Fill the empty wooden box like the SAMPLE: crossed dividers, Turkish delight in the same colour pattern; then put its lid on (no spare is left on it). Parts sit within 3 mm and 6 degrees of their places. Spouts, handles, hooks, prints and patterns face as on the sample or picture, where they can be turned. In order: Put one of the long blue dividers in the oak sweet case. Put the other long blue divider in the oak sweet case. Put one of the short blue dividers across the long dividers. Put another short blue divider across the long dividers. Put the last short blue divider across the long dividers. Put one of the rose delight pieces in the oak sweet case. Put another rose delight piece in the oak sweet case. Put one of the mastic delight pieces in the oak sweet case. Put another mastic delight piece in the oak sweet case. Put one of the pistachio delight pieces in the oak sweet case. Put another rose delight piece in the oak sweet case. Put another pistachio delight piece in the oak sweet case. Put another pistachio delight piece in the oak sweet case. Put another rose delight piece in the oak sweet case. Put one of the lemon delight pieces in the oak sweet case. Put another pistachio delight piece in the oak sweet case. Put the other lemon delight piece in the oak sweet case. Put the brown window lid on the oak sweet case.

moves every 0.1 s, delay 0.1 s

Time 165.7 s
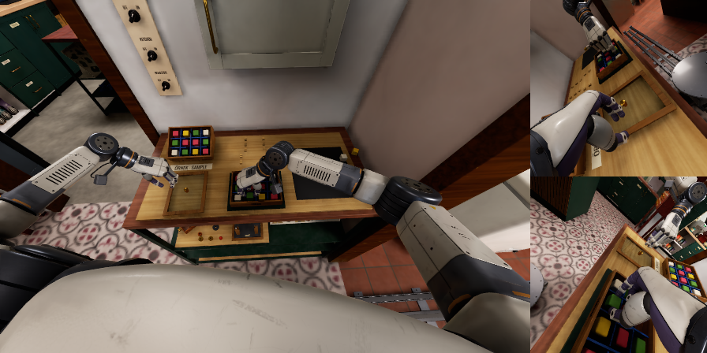C554 R485646332500600499400500495012t515527624i515564625m506544568r490541560l479540554e579591295 L405643341500600500401500487025t514473624i524433625m507433626r490460566l479461560e368581263

R500501500t500498500i500502500
R500500500t500496500i500504500
Ri500503500
Rt500498500
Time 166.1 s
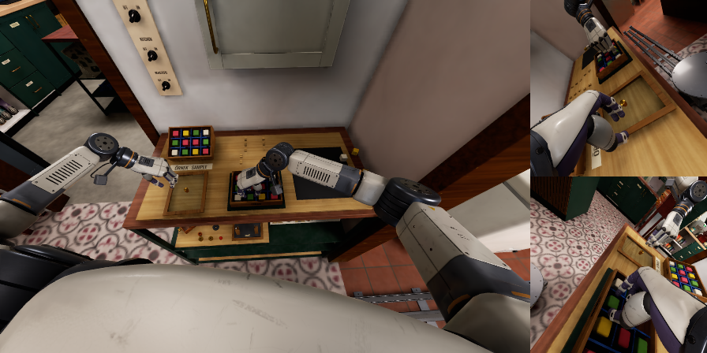C554 R485647332500600499400500495017t515524624i515567625m506544567r490541560l479540554e579591295 L405643341500600500401500487025t514473624i524433625m507433626r490460566l479461560e369581263

hold
hold
Ri499502500
Rt500501500
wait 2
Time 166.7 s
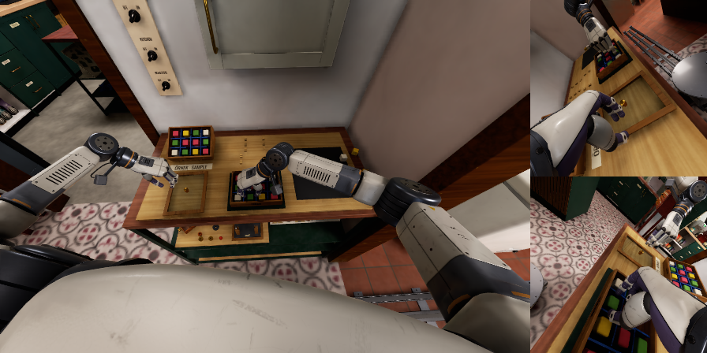C554 R485646332500600499400500495018t515524624i515568625m506544567r490541560l479540554e579591295 L405643341500600500401500487025t514473624i524433625m507433626r490460566l479461560e369581263

R500493500
R503486501501501500500
R519483505503507499500i500501500m500500502r500500501l500500501
R538486510506514497500t500497500i500503500r500499503l500499502
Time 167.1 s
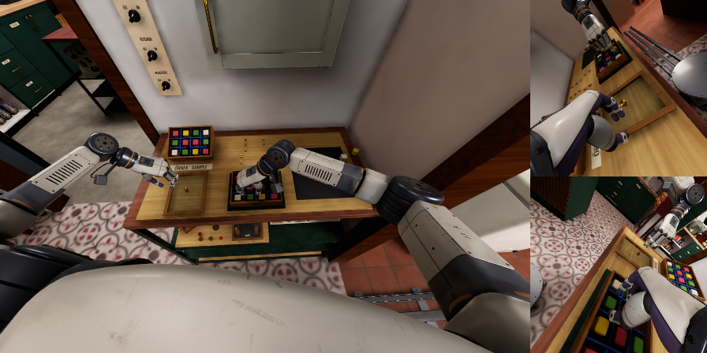C554 R488642332501600501400501498018t515524624i515570625m506544568r490541561l479540555e583589295 L405643341500600500401500487025t514473624i524433625m507433626r490460566l479461560e369581263

R554490513509520496500m500501503r500499504l500499504
R562493515510525496500t500498500m500500502r500499503
R565497516510527496500m500500502r500500502
R565499517510527496500m500500502r500500502l501500501
